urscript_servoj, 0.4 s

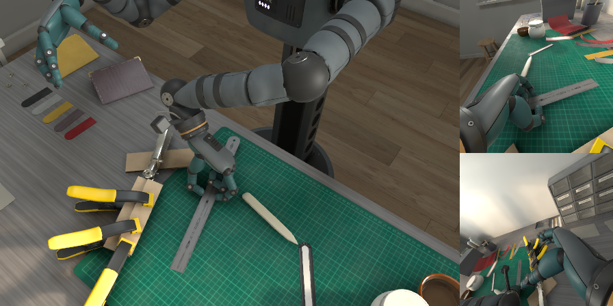R joints 42 34 1 104 73 -79 59, 515 -150 255, 11 91 -40, 99 -14 -5, 96, tips 15 -12 123, 21 106 124, 4 106 125, -13 107 122, -28 104 102. L joints 90 5 -115 79 -108 105 13, 491 102 6, 46 15 -88, 30 -95 0, 12, tips 18 -28 107, 18 -66 108, 6 -44 64, -9 -41 58, -22 -41 52. Torso joints 591. Camera 803 397 721, -48 -37 -80, -61 79 0
servoj([0.7357, 0.5970, 0.0236, 1.8229, 1.2712, -1.3875, 1.0375]) # right
rq_move(0) # right
set_thumb([0.015, -0.012, 0.123]) # right
set_index([0.021, 0.106, 0.124]) # right
set_middle([0.004, 0.106, 0.125]) # right
set_ring([-0.013, 0.107, 0.122]) # right
set_little([-0.028, 0.104, 0.102]) # right
servoj([1.5777, 0.0808, -2.0055, 1.3826, -1.8782, 1.8402, 0.2259]) # left
rq_move(223) # left
set_thumb([0.018, -0.028, 0.107]) # left
set_index([0.018, -0.066, 0.108]) # left
set_middle([0.006, -0.044, 0.064]) # left
set_ring([-0.009, -0.041, 0.058]) # left
set_little([-0.022, -0.041, 0.052]) # left
set_torso([0.591])

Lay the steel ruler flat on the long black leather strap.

servoj([0.7331, 0.5981, 0.0254, 1.8251, 1.2719, -1.3874, 1.0375]) # right
servoj([1.6613, 0.1790, -1.9797, 1.4843, -1.8406, 1.8834, 0.2140]) # left
rq_move(255) # left
set_thumb([0.018, -0.035, 0.104]) # left
set_index([0.019, -0.061, 0.106]) # left
set_middle([0.006, -0.045, 0.063]) # left
set_ring([-0.010, -0.043, 0.056]) # left
set_little([-0.021, -0.042, 0.051]) # left
